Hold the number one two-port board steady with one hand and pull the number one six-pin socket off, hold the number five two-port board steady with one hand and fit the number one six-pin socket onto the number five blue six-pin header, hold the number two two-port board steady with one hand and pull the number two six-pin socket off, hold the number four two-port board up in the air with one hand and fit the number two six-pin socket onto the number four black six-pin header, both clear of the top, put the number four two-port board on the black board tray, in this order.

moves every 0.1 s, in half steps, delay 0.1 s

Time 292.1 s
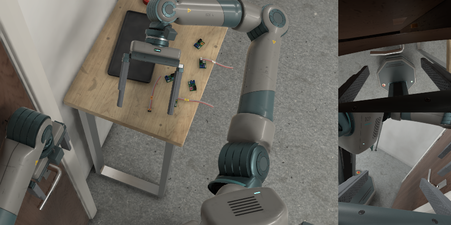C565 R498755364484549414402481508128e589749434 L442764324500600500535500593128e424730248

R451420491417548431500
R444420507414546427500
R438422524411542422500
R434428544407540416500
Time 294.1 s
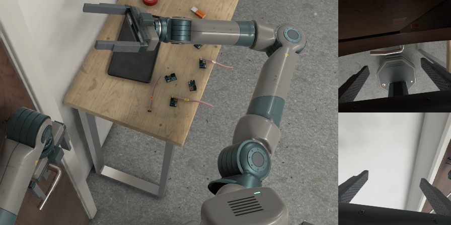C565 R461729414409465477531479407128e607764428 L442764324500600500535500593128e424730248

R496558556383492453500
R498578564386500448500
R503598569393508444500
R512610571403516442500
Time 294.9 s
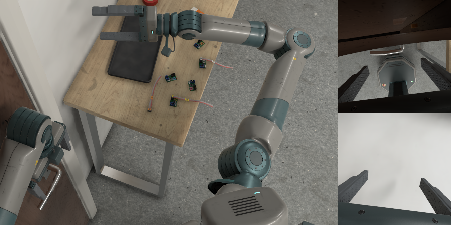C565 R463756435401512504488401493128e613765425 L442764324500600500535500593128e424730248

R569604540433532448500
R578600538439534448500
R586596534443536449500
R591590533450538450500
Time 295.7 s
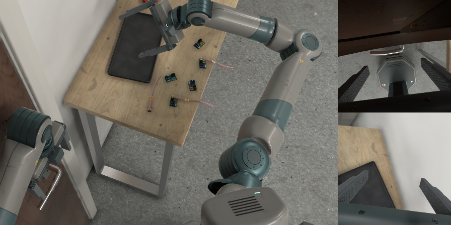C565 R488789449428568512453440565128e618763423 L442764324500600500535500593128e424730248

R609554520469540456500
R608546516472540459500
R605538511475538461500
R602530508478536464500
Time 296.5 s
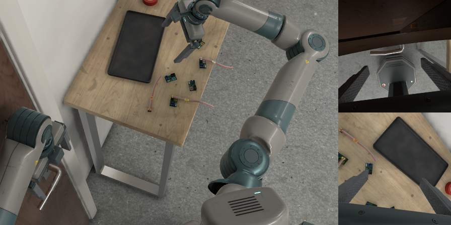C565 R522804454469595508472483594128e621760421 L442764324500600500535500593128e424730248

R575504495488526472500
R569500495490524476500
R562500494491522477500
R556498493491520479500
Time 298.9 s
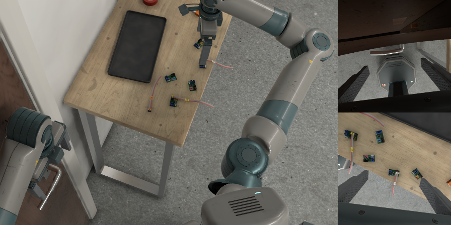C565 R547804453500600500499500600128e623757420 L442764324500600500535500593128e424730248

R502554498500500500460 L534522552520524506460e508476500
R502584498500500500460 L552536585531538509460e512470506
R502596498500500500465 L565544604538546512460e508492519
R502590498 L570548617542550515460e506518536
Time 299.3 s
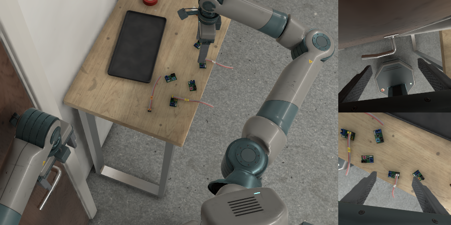C565 R547809452500600500499500600088e624757419 L445767329499600506542496590113e425727248

R500572498 L573550621545552518460
R500544498 L573550623544552523460
L575548622545552525469
L577546622544550529500
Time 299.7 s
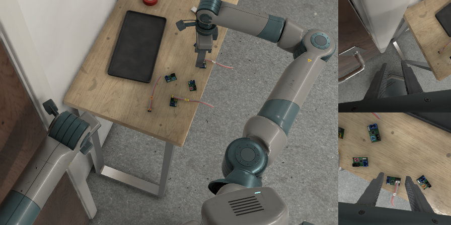C565 R547825453501600499499501600053e625757419 L457776350494595531569481570019e426730254

L577544622544548531500
L577544622543546535500
L574544619543544537500
L570542611539540538500
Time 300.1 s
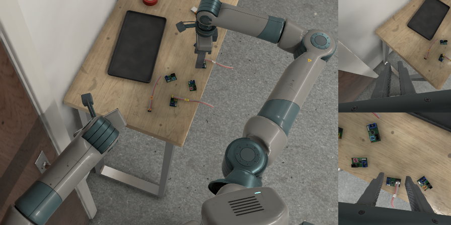C565 R547825453500600500499500600053e625757418 L469784371490584554588482544017e428739264

L566536602537536537500
L556528584530528532500
L545520564524522525500
L527512539516512517500
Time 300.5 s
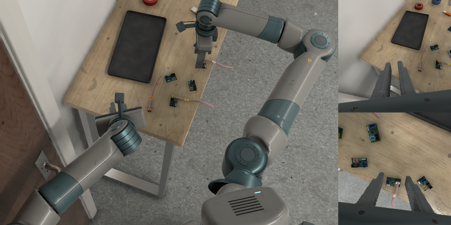C565 R547825453500600500499500600053e625757418 L478790386488571570597493524017e432746275

hold
L505500505505502503500
L502498498
hold
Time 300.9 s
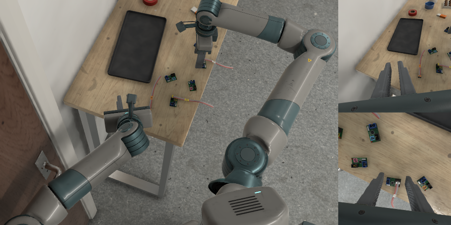C565 R547825453500600500499500600053e625757418 L483792393487563577599500516017e434749278

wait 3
L501496496
hold
hold
R502508498
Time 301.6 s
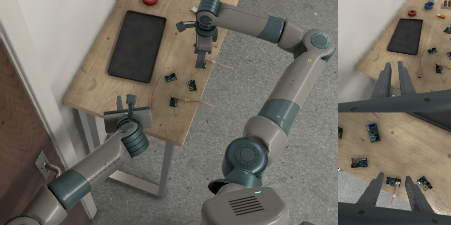C565 R547825453500600500499500600053e625757418 L483792393487563577599500516017e434749278

R501518496
R501528496502502500500
R501530496
R502526498
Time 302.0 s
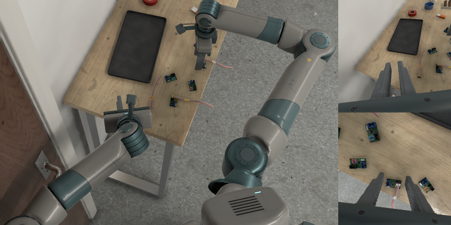C565 R547828452500600500499500600053e625757418 L483792393487563577599500516017e434749278

R502520498
R500510498
hold
hold
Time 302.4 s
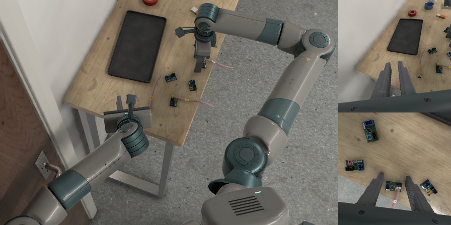C565 R547832452500600500500500600053e625757419 L483792393487563577599500516017e434749278

R502500498500500500460
R502500498500500500460
R502500498500500500460
R502500498500500500490 L502498498
R502494498500500500490
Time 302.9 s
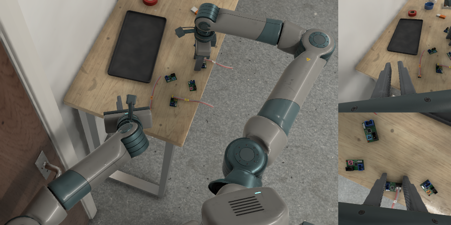C565 R547832452500600500500500600039e625757419 L483792393487563577599500516017e434749278

R502468498500500500490
R500434498500498500500e497506503
R495396495502486500500e495506503
R486380491504472499500e486504509
R474400485504448499500e477500516
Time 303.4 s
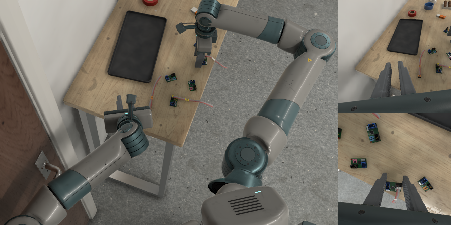C565 R547827452500600500500500600039e625757418 L483792393487563577599500516017e434749278

R463432480506428499500e471500519
R456462477508412498500e469500519
R453478476508406498500e468500520
R453484476507406496500e468500520
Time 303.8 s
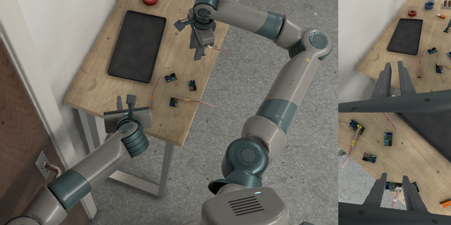C565 R541811450500600503464497593039e621757421 L483792393487563577599500516017e434749278

R453484476507406496500e464500521
R452484476509406494500e464500521
R452484476509406494500e460502521
R452486476510406491500e458502522
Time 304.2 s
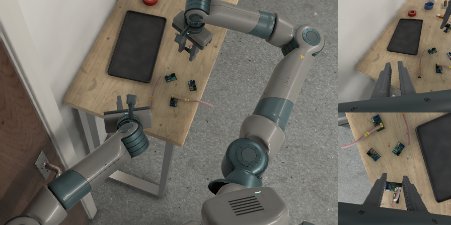C565 R535809447499600507426495567039e616757424 L483792393487563577599500516017e434749278

R453486476510406491500e457500520
R453484476510406490500e458502522
R453484474510406490500
R453484474509406488500
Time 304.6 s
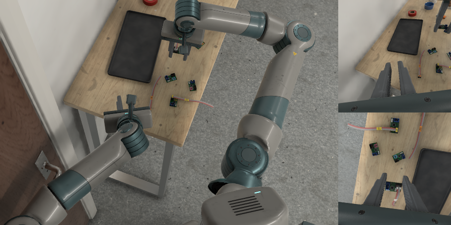C565 R526807443498599512401497513039e609758427 L483792393487563577599500516017e434749278

R452484476509406488500
R453486476509408486500
R452486476511408485500
R453486476511408485500
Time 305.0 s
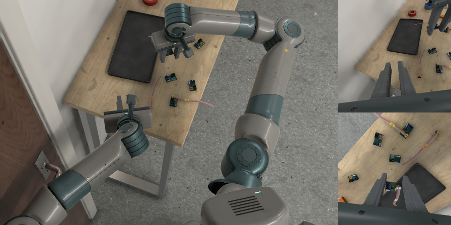C565 R519805440498599516406503467039e602758430 L483792393487563577599500516017e434749278

R453484476511406483500
R453484476510406481500
R453484476512408481500
R451484474512408481500
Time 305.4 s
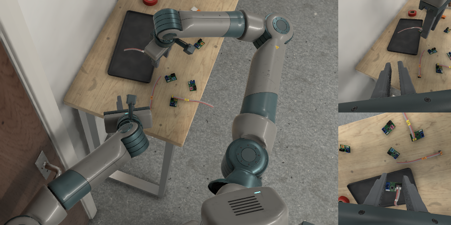C565 R511803436497598520436514425039e593758433 L483792393487563577599500516017e434749278

R453484474512408479500
R453484476511408477500
R453484476513410477500e441494509
R452484476513410477500e438492508
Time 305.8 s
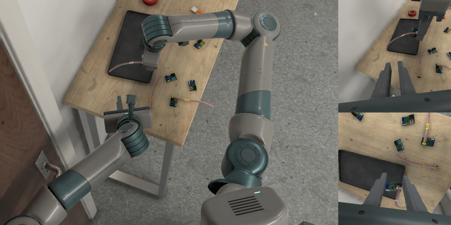C565 R502800432496597525490525404039e584758435 L483792393487563577599500516017e434749278

R452484476513410475500e440490507
R453484476513410475500
R453484476512410473500
R453484476514410472500
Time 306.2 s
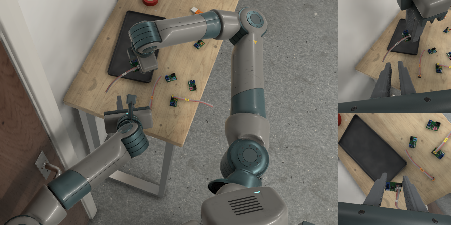C565 R494798429496595530542529414039e574756437 L483792393487563577599500516017e434749278

R451484474514410470500
R453484476514410470500
R453484476513412468500e442482499 L502498500
R453484476513412468500e446472496 L498500511
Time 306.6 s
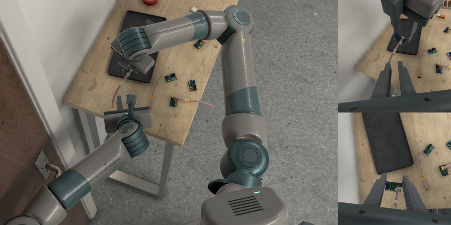C565 R487796426495594534578525443039e563755437 L483792393487563577599500516017e434749278

R453486472513414468500e447456493 L498504525
R458492460514420470500e449452491 L494506538
R468500450510432473500e453454490 L494506544
R483508444508454482500e461462490 L495506542
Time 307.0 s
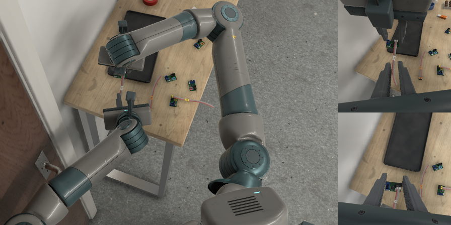C565 R478794421494592538600509495039e554749436 L482793396487563577599500516017e436749280

R496514448504474489500e472472492 L495504532
R504510462e485482495 L498500519
L500498508
hold
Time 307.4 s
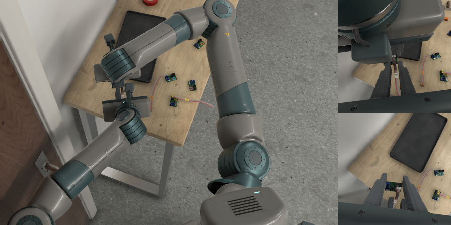C565 R476796413494591541599500516039e549744435 L481794403488563577599500516017e438750283

hold
hold
R502498498 L500502500500498502500
L499504504503498503500
L500508508503496503500
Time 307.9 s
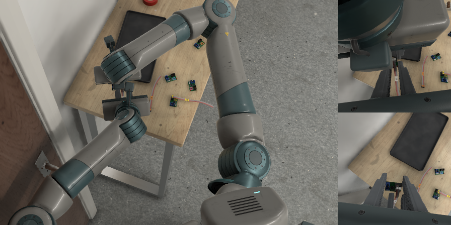C565 R477797412494591540599500516039e549743435 L481794403487563577599500516017e438750284

L498508511503498503500
L498508511
L500506508
hold
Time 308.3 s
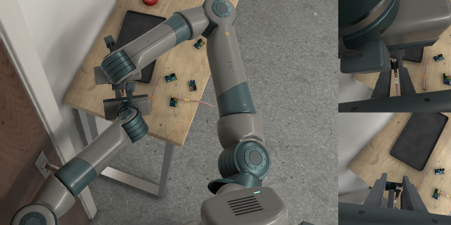C565 R477797412494591540599500516039e549743435 L481795405485562577598502518017e439752285

hold
hold
hold
L502498498500500500483
hold
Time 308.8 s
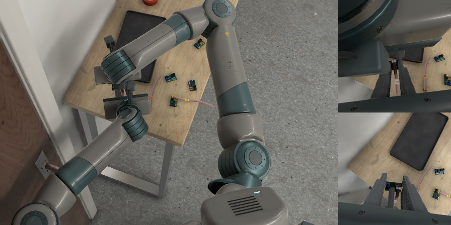C565 R477797412494591540599500516039e549743435 L480796406485562577598502518017e440752286

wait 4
L501494496
L501492494
L501488494
L502486491
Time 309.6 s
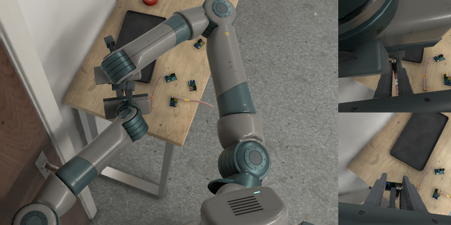C565 R477797412494591540599500516039e549743435 L480796406485562577598502518011e440752286

L502482491
L504480489
L503474485
L504472481
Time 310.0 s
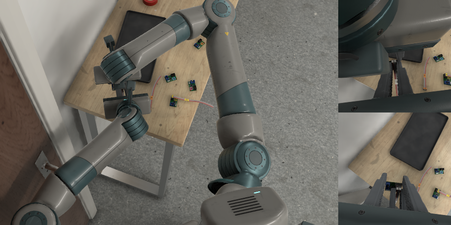C565 R477796412494591540599500516039e549743434 L481795405485562577598502518011e440751285

L504478474
L508484472
L506490472
L504492474
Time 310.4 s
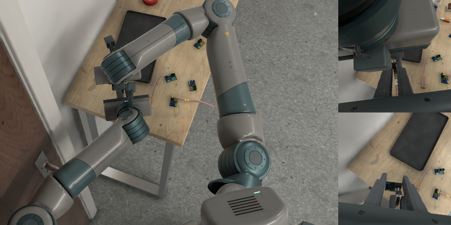C565 R477797412494591540599500516039e549743435 L481791402485561577598502518011e438748283

L504496483
hold
L503498495
hold
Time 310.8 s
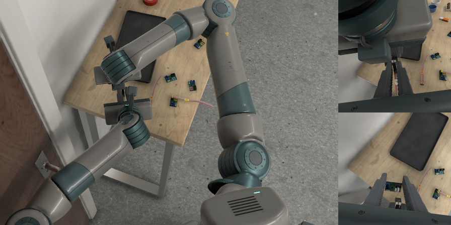C565 R477797412494591540599500516039e549743435 L482791399485562577598502518011e437748282

hold
R504490520499510504500 L502502483500500498500
R507486539496522509500 L506504470
R519488547494544518500 L506506462497502497500
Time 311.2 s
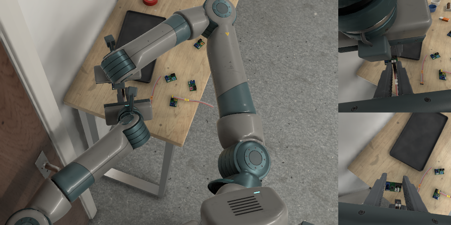C565 R477796414494591540599501514039e549743435 L482791398485562577598501518011e437748282

R532498540492564527500 L507506466
R542508530491578531500 L505504476
R547512524489582533500
R548514520489584531500
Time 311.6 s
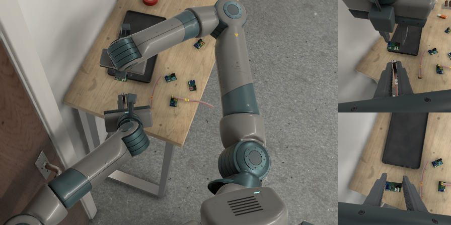C565 R481796421494593537597515479039e557746436 L483792393487563577599500517011e435748279

R548514520489584531500
R548514520488586529500e562516502
R548514520488586529500
R548514520488586527500
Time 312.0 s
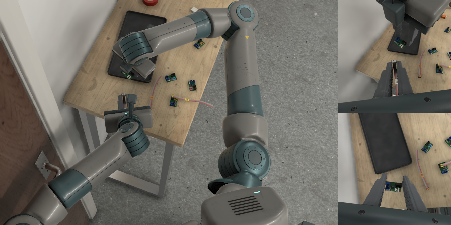C565 R489799425495594534572527436039e567750436 L483792393487563577599500517011e435748279

R547514518488586527500
R548514520487588525500
R548514520489588525500
R548514520489588525500
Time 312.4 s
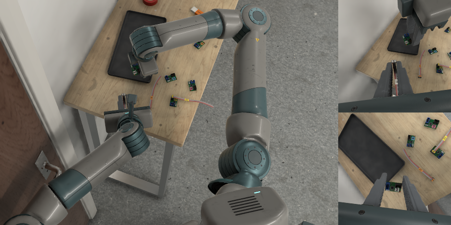C565 R497802428496595529529529409039e577753436 L483792393487563577599500517011e435748279

R548514520489588525500
R548514520489588523500
R548512520491588523500
R548514520490588521500
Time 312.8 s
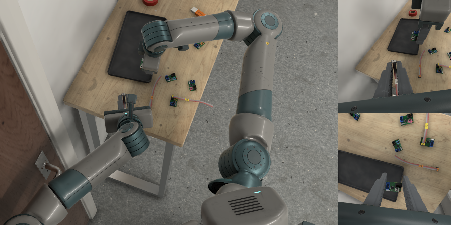C565 R503804431496597526484525405039e586755435 L483792393487563577599500517011e435748278

R550514520490588521500
R550514520490588519500
R548512520490590519500
R547514518492590518500
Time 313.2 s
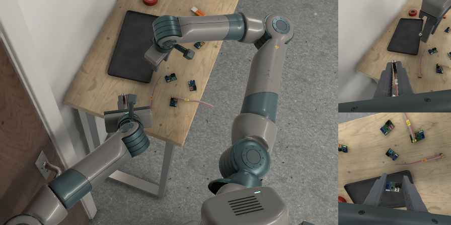C565 R512807436497598522433514427039e595758432 L483792393487563577599500517011e435748278

R547514518491590516500e545516484
R548514520491590516500e545518484 Le500504502
R548514520491590514500e543518482
R548512520491590514500e543514482
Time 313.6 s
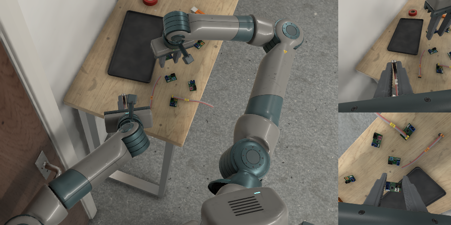C565 R519810439498598518405503470039e603760430 L483792393487563577599500517011e435748278

R548514520491590512500e541512482
R548514520492590512500e537516481
R548514520492590512500e537516481
R548514520492590510500
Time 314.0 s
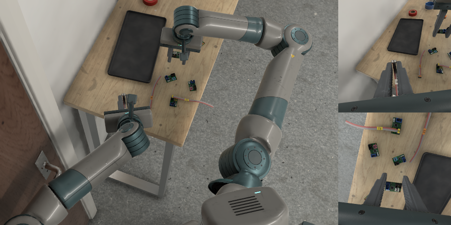C565 R526812442498599514401497514039e610762427 L483792393487563577599500517011e435748278

R548514520492590510500
R548514520492590508500
R547512518494590508500
R547512518493590506500
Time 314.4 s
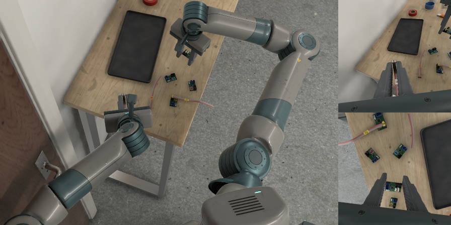C565 R535815446499600509425493566039e616764424 L483792393487563577599500517011e435748278

R548512520493592506500e525512484
R548516520493592506500
R546522520495588503500
R538542516497574503500
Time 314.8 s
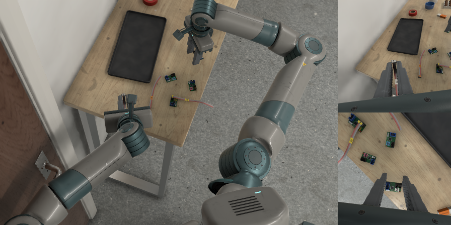C565 R541818450500600506462495592039e621766421 L483792393487563577599500517011e435748278

R531562511496558501500
R520568506498536500500e512508491
R511558502
R502538500
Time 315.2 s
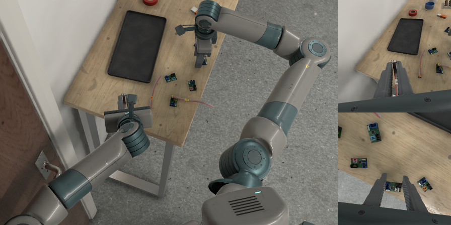C565 R547828452501600503499497600039e625767418 L483792393487563577599500517011e435748278

R502522498
hold
R502502498
hold
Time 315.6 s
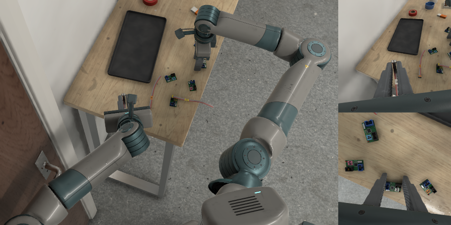C565 R547832452501600503500497600039e625767418 L483792393487563577599500517011e435748278

hold
hold
R502498498500500500511
hold
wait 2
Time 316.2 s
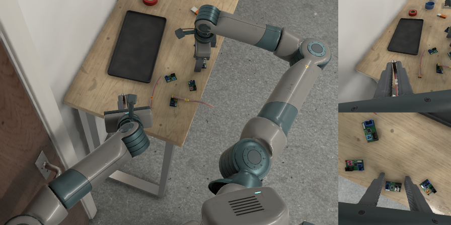C565 R547832452500600503500497600050e625767418 L483792393487563577599500517011e435748278

R502494498
R502470498
R501440496500496500488
R497418486500476500500
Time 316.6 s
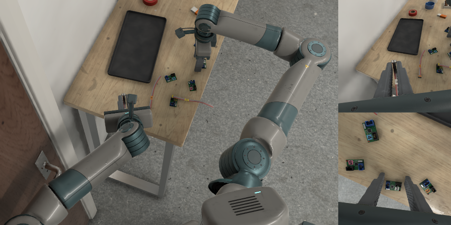C565 R547830452501600503500497600049e625767418 L483792393487563577599500517011e435748278

R494416475500452500500e489502507
R494438462500430498500
R493466459500418498500
R492488455497412497500
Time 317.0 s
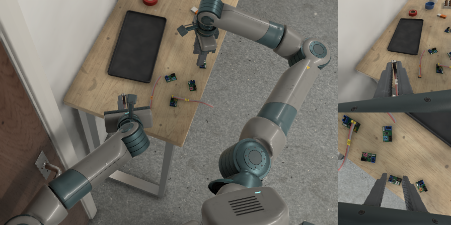C565 R546818449500600503474497596038e625767418 L483792393487563577599500517011e435748278

R492496455497410497500
R492496455498410498500e500504500
R491496453498408498500
R491498453498408498500
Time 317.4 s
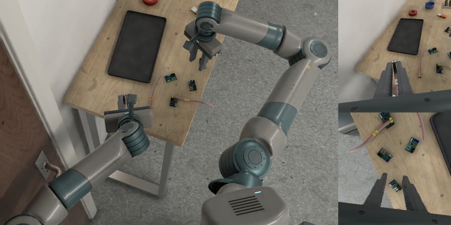C565 R544817442500600502430499572038e625767418 L483792393487563577599500517011e435748278

R492498455498408498500
R492498455498410498500e497502503
R492500455498410500500e498504500
R492510457498414500500e498508500
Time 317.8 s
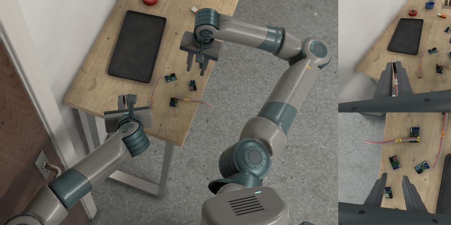C565 R543817436500600501406500533038e625767418 L483792393487563577599500517011e435748278

R493522461498424500500
R495536470498446500500
R498544482500468500500
R500534490
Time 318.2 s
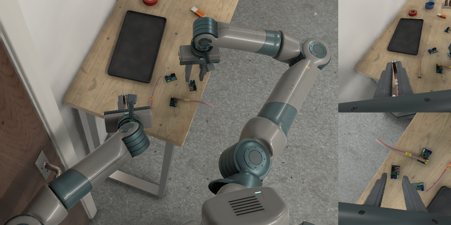C565 R542822429500600500401500487038e625768418 L483792393487563577599500517011e435748278

R501520496
hold
R502500498500500500500
hold
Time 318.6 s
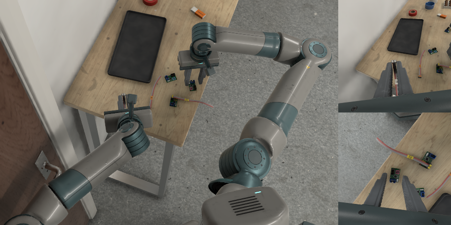C565 R542825428500600500401500484038e625767418 L483792393487563577599500517011e435748278

hold
R502508498
R502518498
R502528498
R500528498
R499526496
